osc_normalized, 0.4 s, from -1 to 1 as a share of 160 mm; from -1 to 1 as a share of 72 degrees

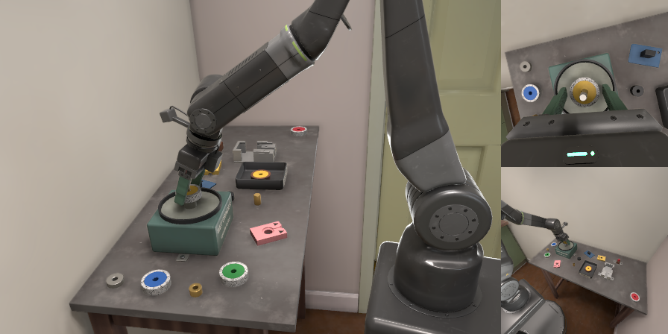R 564 19 1018, 39 1 -92, 5 -100 0, 68. Base. Camera 118 685 1447, 36 -82 -44, -93 -37 -7

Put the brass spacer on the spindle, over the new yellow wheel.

[-0.052, 0.095, 0.300, 0.000, 0.012, 0.041, -0.24, 0.000, 0.000, 0.000]
